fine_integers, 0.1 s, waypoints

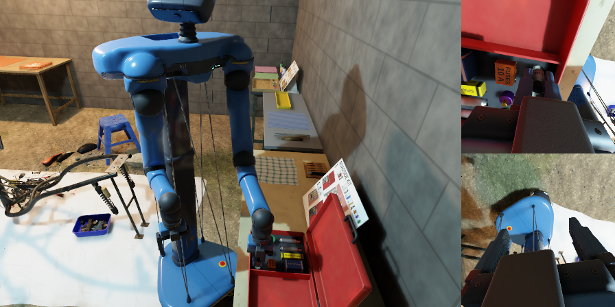R 299 -285 94, 0 0 -100, -34 -94 0, 94. L 537 -58 51, 0 0 -100, -73 -69 0, 19. Base. Camera 1003 -642 980, -64 58 -51, 66 75 2
29859,-28488,9445,30940,-5441,51,9400,53743,-5780,5059,-28841,12404,-32,1935,0,0,0

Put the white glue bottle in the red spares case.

29868,-28482,9464,30938,-5440,53,9400,53722,-5752,4490,-29100,12513,-949,947,-4,20,3
